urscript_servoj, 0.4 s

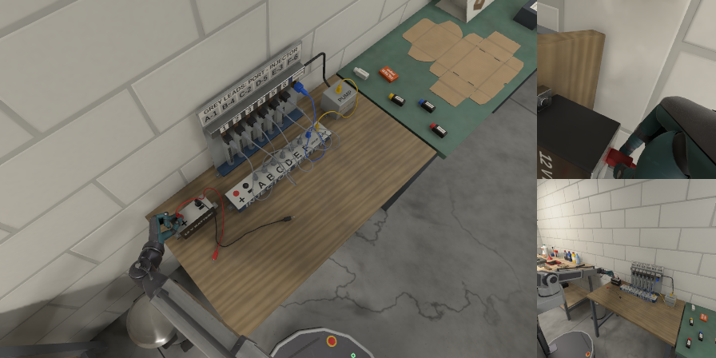R joints -25 74 246 -76 -57 19, 833 156 893, 24 -88 -40, 96 28 -4, 0, tips 13 39 121, 16 61 122, 7 33 70, -8 29 64, -17 31 57. Torso joints 696. Base. Camera 362 40 1949, 38 -20 -90, -50 -87 -2
servoj([-0.4357, 1.2851, 0.246, -1.3260, -0.9862, 0.3372])
rq_move(255)
set_thumb([0.013, 0.039, 0.121])
set_index([0.016, 0.061, 0.122])
set_middle([0.007, 0.033, 0.070])
set_ring([-0.008, 0.029, 0.064])
set_little([-0.017, 0.031, 0.057])
set_torso([0.696])
set_base([0.000, 0.000, 0.0000])

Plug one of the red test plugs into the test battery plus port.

servoj([-0.4373, 1.2919, 0.245, -1.3094, -0.9931, 0.3212])
rq_move(253)
set_thumb([0.013, 0.045, 0.118])
set_index([0.017, 0.055, 0.120])
set_middle([0.007, 0.033, 0.071])
set_ring([-0.008, 0.030, 0.063])
set_little([-0.018, 0.031, 0.057])
